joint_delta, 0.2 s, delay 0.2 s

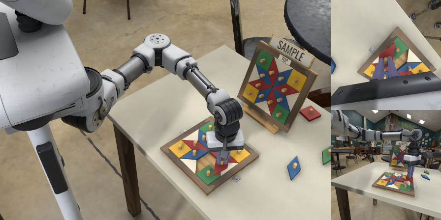R joints -36 88 91 122 -87 -90 -155, 613 -173 891, 0 -1 -100, -93 36 0, 11. Torso joints 651. Base. Camera 133 -809 1921, 28 64 -71, 91 -42 -2

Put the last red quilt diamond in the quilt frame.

R383492529588520511481489 T501 B500500500
